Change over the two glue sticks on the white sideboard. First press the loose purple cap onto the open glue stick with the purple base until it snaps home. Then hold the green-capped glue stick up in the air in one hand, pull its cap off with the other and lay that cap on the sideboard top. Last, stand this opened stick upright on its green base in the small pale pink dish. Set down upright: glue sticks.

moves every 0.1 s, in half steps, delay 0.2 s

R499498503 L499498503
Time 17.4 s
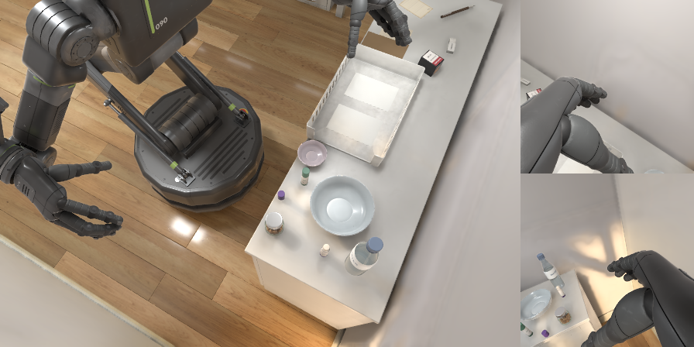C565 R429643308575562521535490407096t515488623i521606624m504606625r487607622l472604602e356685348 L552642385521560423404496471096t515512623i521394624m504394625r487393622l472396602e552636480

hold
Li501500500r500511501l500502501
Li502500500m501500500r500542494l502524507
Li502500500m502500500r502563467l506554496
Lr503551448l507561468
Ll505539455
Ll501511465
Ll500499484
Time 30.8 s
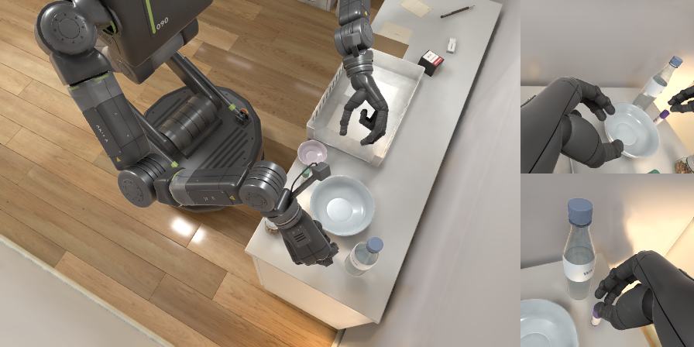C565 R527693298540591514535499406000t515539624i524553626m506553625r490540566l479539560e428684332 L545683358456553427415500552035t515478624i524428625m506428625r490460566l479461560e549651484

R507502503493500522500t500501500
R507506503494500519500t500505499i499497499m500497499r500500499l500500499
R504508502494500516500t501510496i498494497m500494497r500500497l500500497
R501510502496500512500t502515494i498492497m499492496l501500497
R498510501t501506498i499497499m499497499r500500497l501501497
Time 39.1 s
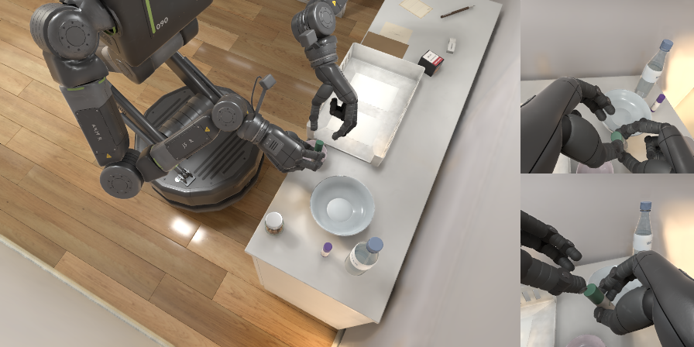C565 R523691350570570514543474414012t515531625i524557626m506559625r490543556l478542551e410697343 L528675357468571437409497542035t515478624i524428625m506428625r490460566l479461560e551647471

L485538486498504494500t500497500i500501500
L489534488499502496500t501492498i500504499m500504499r500500498l500500498
L493522493t500497500i500504500m500504500r501500500l501500500e496510491
L497510495t500498500m501504500r500500501
Lt499500501i500502501m501503501l500500501
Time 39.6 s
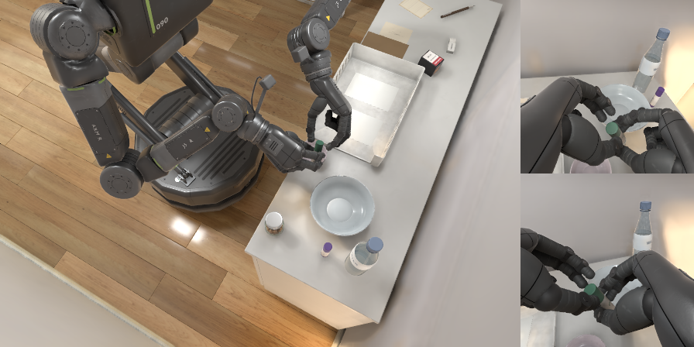C565 R523691350570570514543474414012t515531625i524557626m506559625r490543556l478542551e409697343 L526685354470571437410502544024t516471623i524432625m506432625r490460565l478461559e549654468

Lt500498500i500504500m500504500
Lt500497500i500505500m500505500
Lt500497500i500505500m500505500
Rt503515495 Lt500497500i500504500m500505500
Lt500502500i500505500m500505500
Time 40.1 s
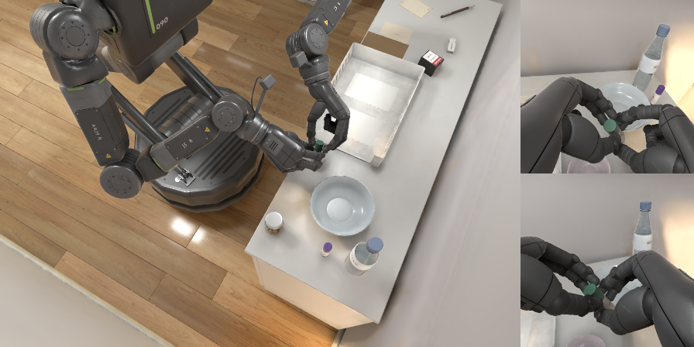C565 R523691350570570514543474414012t515531625i524557626m506559625r490543556l478542551e409697343 L526686354470571437410502544017t515469624i524437625m506438625r490460566l478461560e549654468

Li500505500m500500499
L498498501i500506500m500499499
Lt500494499i499503499m500504499r500500499
Lt501486497i499505497m499508498r500500497l501500498
Rt504521493i498490496m499492496 Lt501489497m499506498
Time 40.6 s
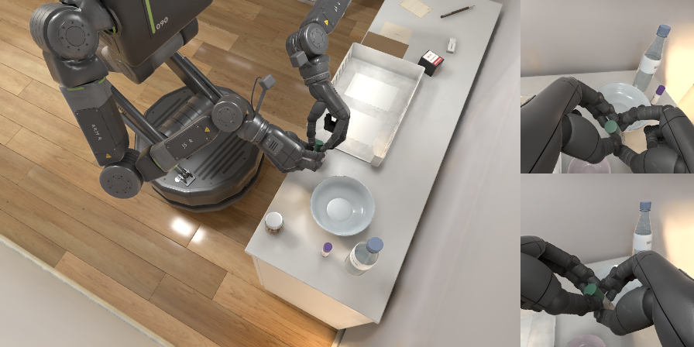C565 R523691350570570514543474414012t515531624i524557626m506559625r490543556l478542551e409697343 L526685354470571437410502544015t515471624i524442626m507440625r490460566l478461560e549654468

Rt504523492i498489496m499491496 Lt501489497i499506498m499506498r500500497l501499497
Ri498488496 L498496501t501487497i498507498m500507497r500500497
Rt504524492 L499494503t501487496i498508497l501500497
L499492503m500508496r500500497l500500498
L501488504l500500498
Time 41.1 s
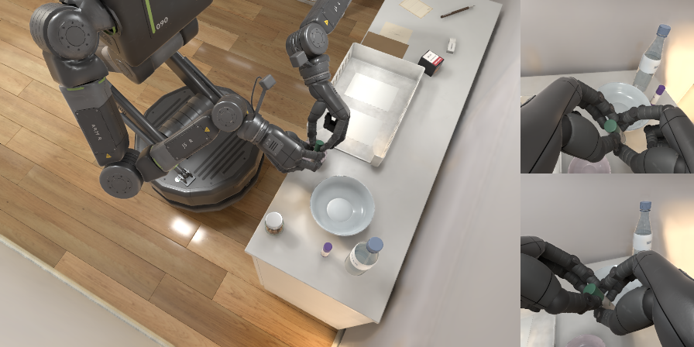C565 R523691350570570514543474414011t515531624i525556626m506559625r490543556l478542551e409697343 L526685354470572437410502544011t515468624i524442625m506442625r490460562l479460556e549653468

L499486506t501486495r500499497l500500498
L500482507t501484495i498509497m499510496r500499497l500499498
L500482507t502482494i498510497m499511495l500499498
L502480506t502481494i498511496m500512494r500499498l500499498
L502480506
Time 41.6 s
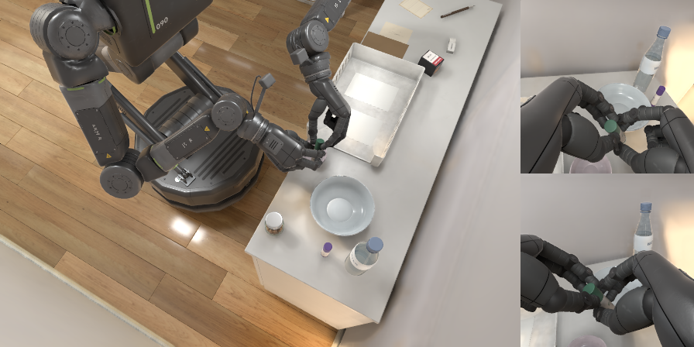C565 R523690350571569514543474414011t516531625i525556626m506558625r490543556l478542551e410697343 L526684355470572437410502544011t515468624i524442625m506442626r490459558l478460553e549653468

Lr500499499l500499499
hold
Rt502523491i496488495
Lt503481493i498510496m498512494r500498499
Rt501521493m500493497 Lt503483494i498509497m498511494
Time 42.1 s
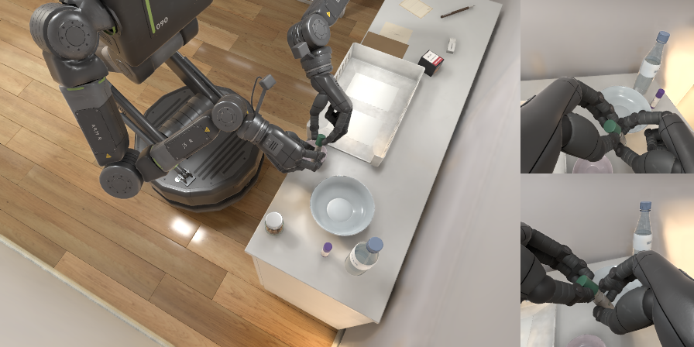C565 R523691350570570514543474414011t516532625i525557626m506558625r490543556l478542551e409697343 L526681356470571437410502544010t514467624i524442625m507442626r490458556l478458551e550651470

Rt501519494i498489496m500494497 L499492503t503485495i498508497m498510495
Rt501517495i498490497m500494498 L500486507t503486495i499507497m499509495
Rt501516495m500494498 L501478509t502488496m500508496
Rt501515495i498491497m500495498 L506476508t501493498i499505498m500505497
L523484501505502497500i499504499
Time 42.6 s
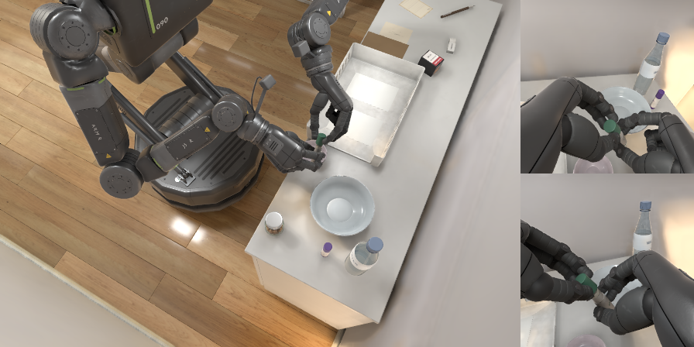C565 R523691350570570514543474414011t515532625i524557626m506559625r490543556l478542551e409697343 L527680356470571437410502544010t515468624i524442625m505443625r490457556l478458551e550650470

R499498503502500499500t502514496 L544498494510502493500i499503499e508472497
R500502510506498498500i498492497 L562522477519504489500m500504498e509470477
R498506518512494497500t502514496 L571540466526506485500e504474456
R497510524518490495500 L570550457531506481500t500492498e500480440
R496510522522488493500 L568550458534506479500t500491498i499505499m500505498e497480432
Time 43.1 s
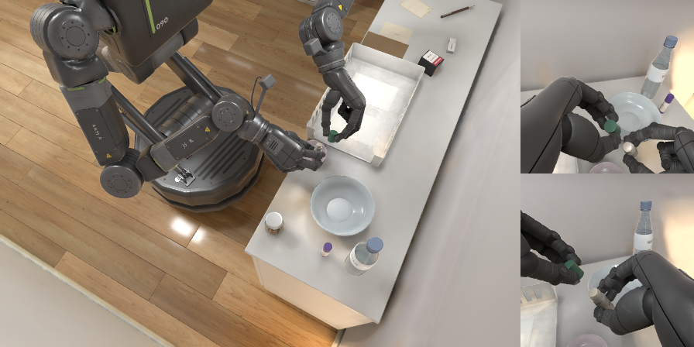C565 R523691351570569515543475413012t515531625i525557626m506559625r490543556l478542551e409697343 L535679355472577442411502546011t515469624i524442625m506443625r490457556l478458551e551645470

R496512522524488493500 L567550456534506479500t500490498m500506498e493484422
R496512519524488493500 L568550458534506479500t500489497m500506497e487486421
R499514520524488493500t502513496 L570554457532506480500i499505498e481494416
R500518517524488493500 L568556458529506482500t501490497e474500416
R499524516524488493500 L562558463521504485500e474512426
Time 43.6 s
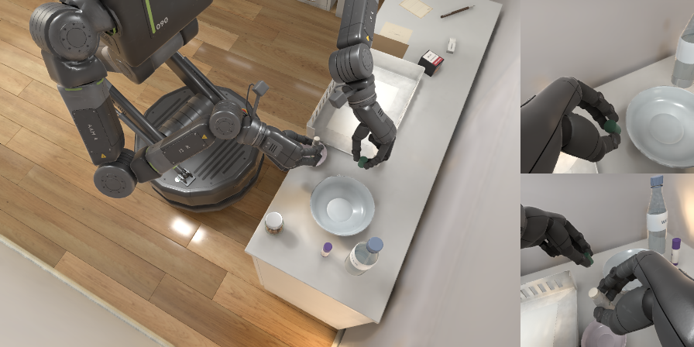C565 R523695357571560536551490415012t515531625i524557626m506559625r490543556l478542551e404697343 L555695345485594471415503552011t515468624i524442626m506443625r490457556l478458551e549640448

R498526511520490494500 L550552471512502489500e474518440
R497528507514492495500 L530548484507502495500
R499520506506496498500 L514534493
R499512503 L503520501
L498506501499498498500
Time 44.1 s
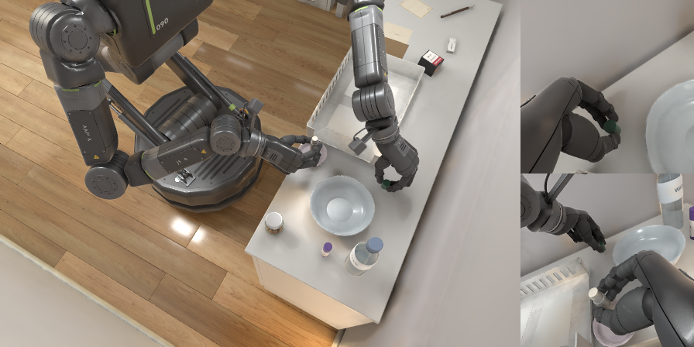C565 R523701360570549551558501419012t515531624i524557626m506559625r490543556l478542551e399697343 L568708337492599485417502556011t515468624i524442625m506443625r490457556l478458551e544644436

hold
L498498501
hold
L499502503498500501500
L499508503497500502500
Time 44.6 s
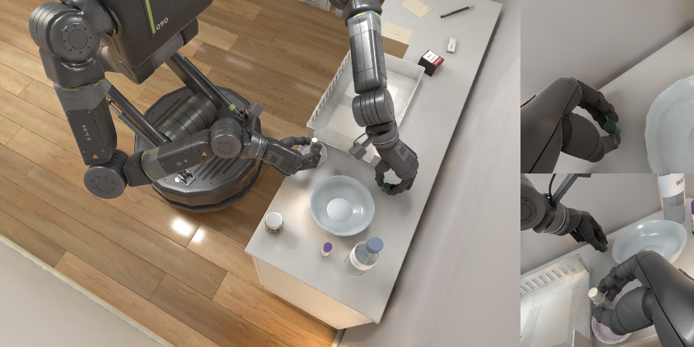C565 R523702361570549551558502419012t515531624i524557626m506559625r490543556l478542551e399698343 L568710337493599485417502555011t515468624i524442625m506443625r490457556l478458551e543645436

L499514503498500504500
L499514503498500504500
L498510501
L498506501
L498504501
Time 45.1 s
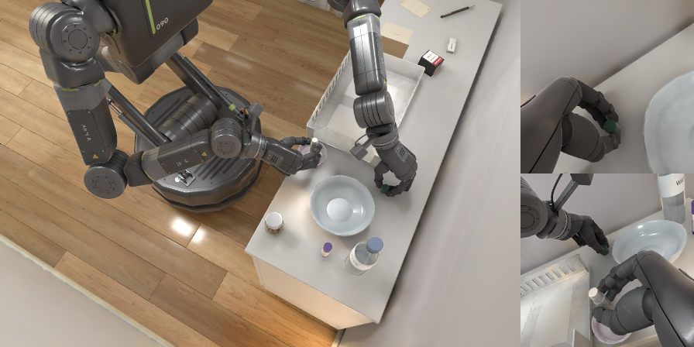C565 R523702361570549551558502419012t515531624i524557626m506559625r490543556l478542551e399698343 L568713338490598483417501555011t515468624i524442625m506443625r490457556l478458551e543647436

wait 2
R498498501
hold
Lt500492498i499503499m500505498
R498500501 Lt500497499i500501499m500502499
R498504501 Lt500501500i500499500m500499500
R498506501502500499500 Lt500501500i500499500
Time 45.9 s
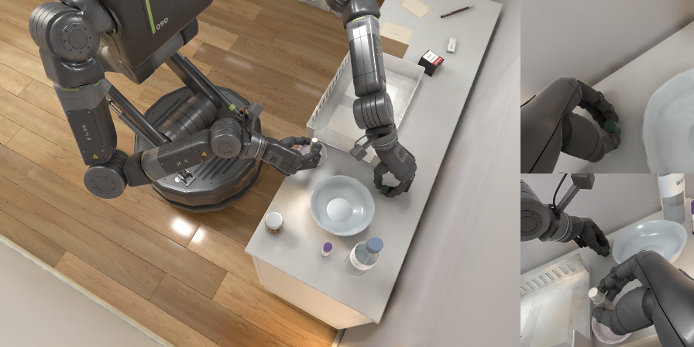C565 R523702361570549551558501419012t515531624i524557626m506559625r490543556l478542551e399698343 L568714338490598483417501555011t515468624i524442625m506443625r490457556l478458551e543647436

R498506501 Lt500502500i500498500m500498500
R497506499501500497500 Lt500503500i500498500m500497500
R497508499501500497500 L500494500498500501500t500506500i500493500m500492500r500501501l500501501
R498508501503500498500 L501480502494498502500t500509500i500489500m500488500r500501502
R498508501 L501462504491494504500t500506500r500502506l501502505
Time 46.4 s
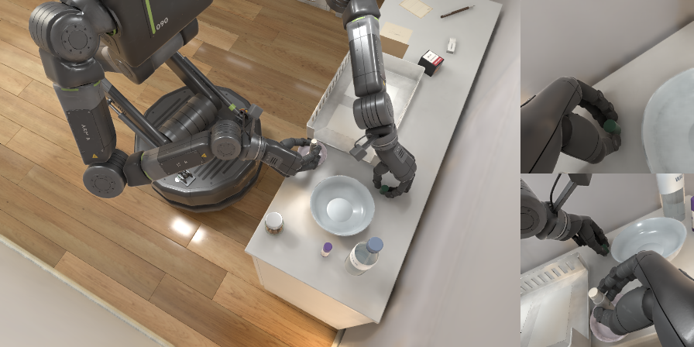C565 R523704361571548552558501419012t515531624i524557626m506559625r490543556l478542551e398698344 L568714338490598483417501555017t515472624i524439625m506440625r490457556l478458551e543647436

R498508501502500499500 L498444511481490508500r500501504l501501503
R498508501 L494436519475486513500r500502507l501501506e525486554
R498506501 L494436531468484517500e527490571
R499504503 L492440537466484518500r500501504l500501504
R499504503 L488446547466484518500l500500502
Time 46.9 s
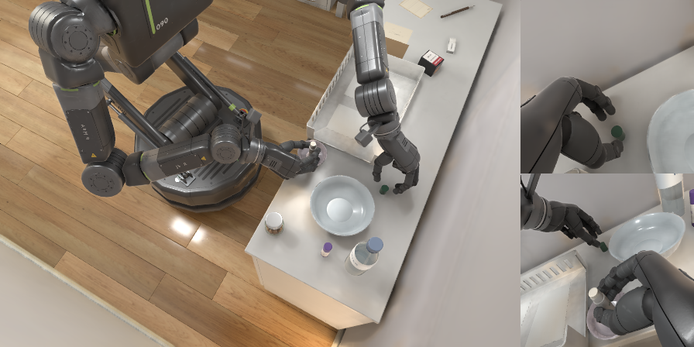C565 R523706360571547552558502419012t515531624i524557626m506559625r490543556l478542551e397699345 L567705339486595471413503549035t515479624i524429625m506429625r490459561l478460556e547645443

R499504503 L485450552468484517500
R498502501 L484452557470484516500r500500501
L482450558471486515500
R497500499 L483456550482490510500
L487464538492496506500
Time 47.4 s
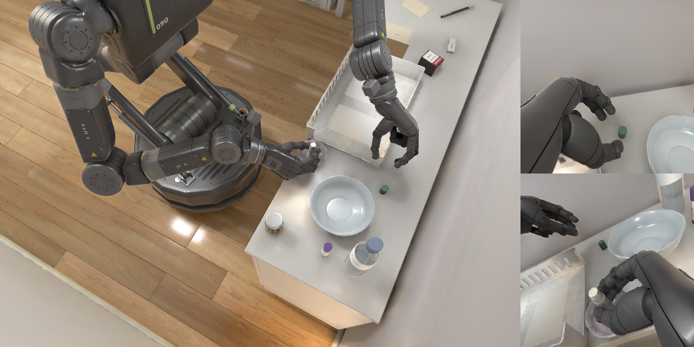C565 R523708361571547552558502419012t515531624i524557626m506559625r490543556l478542551e397699346 L564691349480580444407502536035t515479624i524428625m506429625r490460566l479461560e551647464

L490480521
hold
hold
L500498500
hold
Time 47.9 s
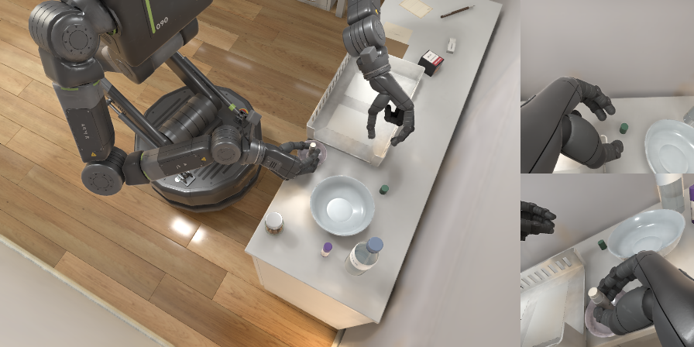C565 R523708361571547552558502419012t516531624i524557626m506559625r490543556l478542551e397699346 L562684357479574436405500532035t515479624i524428625m506429625r490460566l479461560e551647475

hold
Rt501510498i499494498m500497499
Rt500503499i500498499m500499499
Rt500499500i500501500m500501500
R498498501t500499500m500501500
Rt500498500i499502500m500502500
Rt500498500i499502500m500503500
Rt500495500i499507500m500506500r500499501l500499501
Rt500491500i500513499m500510500r500499502l501497503
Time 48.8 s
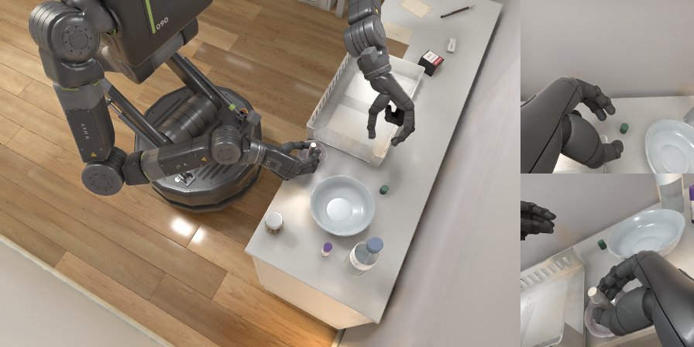C565 R523708361571547552558502419016t516529625i525559626m506561625r490543556l478542551e397699346 L562684357479574436405500532035t515479624i524428625m506429625r490460566l479461560e551647475

Rt500493500r500498506l500499504
Rt500497499i500507499r500499504l500499503
Ri500502500l501500505
Rr500498503l501499504
R497496499r500498503l501500504
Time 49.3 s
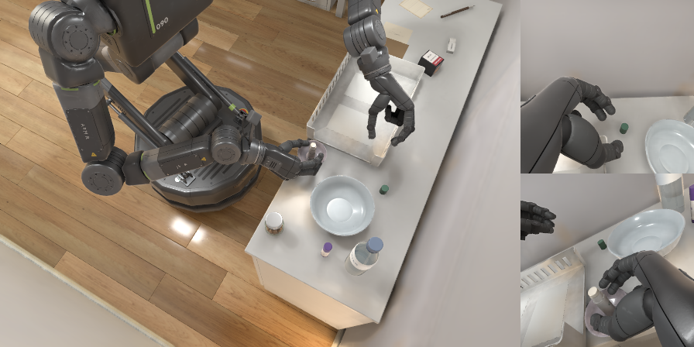C565 R523708361571547552558502419036t516521624i524572625m506571625r490541561l478540555e397699346 L562684357479574436405500532035t515479624i524428625m506429625r490460566l479461560e551647475

R492486496r500499503l500500502
R484474491497502502500t499500501r500500502
R470458489493502505500l500500501e485482471
R457446486491502508500r500501501e480476463
R441436485489502512500r500501501e472470456
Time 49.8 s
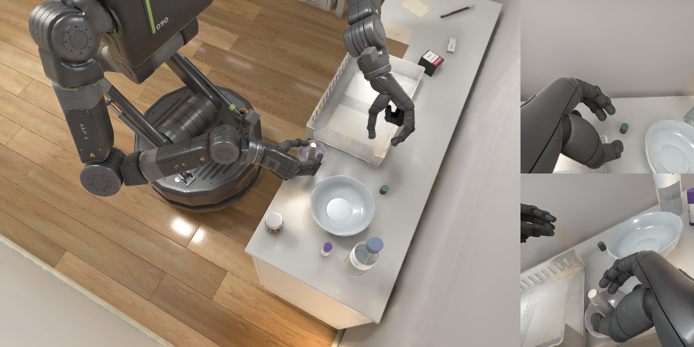C565 R522706360571547552558502418035t515522624i524572626m506572625r490539564l479539559e396698345 L562684357479574436405500532035t515479624i524428625m506429625r490460566l479461560e551647475

R430434487489504515500e471468457
R430438490489504512500e468466461
R436446491491502511500e469468465
R448458495e472474473
R461470495
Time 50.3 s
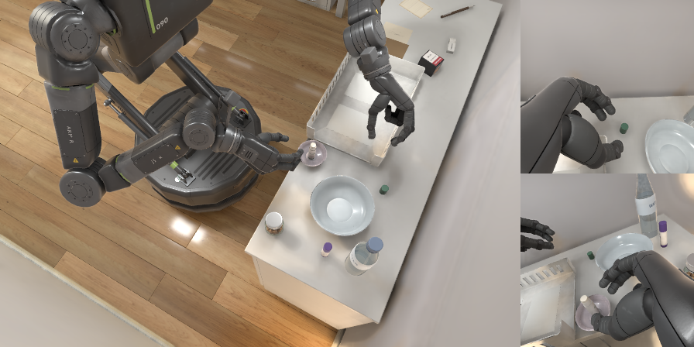C565 R506691356567559544555500417035t515522625i524572626m506572625r490540566l479539560e388690334 L562684357479574436405500532035t515479624i524428625m506429625r490460566l479461560e551647475

R479484497
R492492498
hold
hold
hold
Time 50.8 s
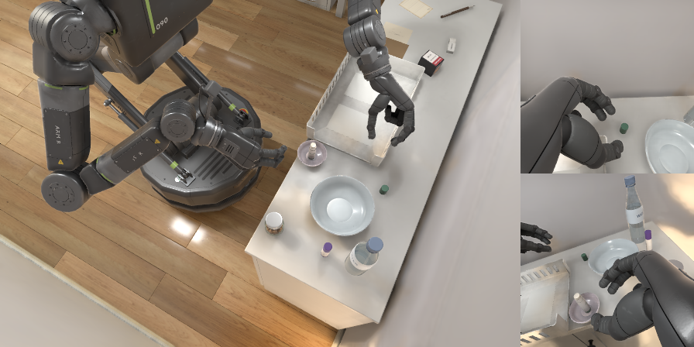C565 R499686355566561544555500417035t515522625i524572626m506572625r490540566l479539560e384687331 L562684357479574436405500532035t515479624i524428625m506429625r490460566l479461560e551647475

hold
hold
hold
hold
hold
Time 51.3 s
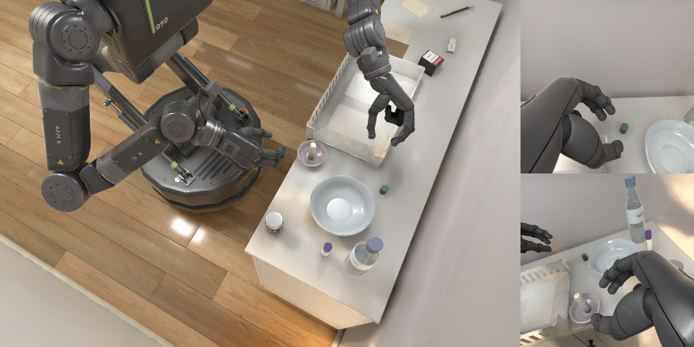C565 R499686355566561544555500417035t515522625i524572626m506572625r490540566l479539560e384687331 L562684357479574436405500532035t515479624i524428625m506429625r490460566l479461560e551647475

hold
hold
hold
hold
hold
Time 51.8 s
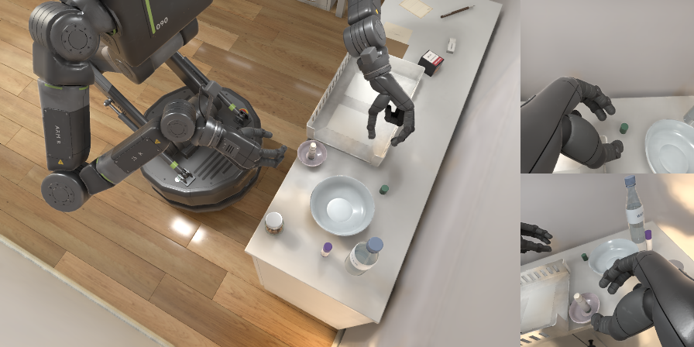C565 R499686355566561544555500417035t515522625i524572626m506572625r490540566l479539560e384687331 L562684357479574436405500532035t515479624i524428625m506429625r490460566l479461560e551647475

done
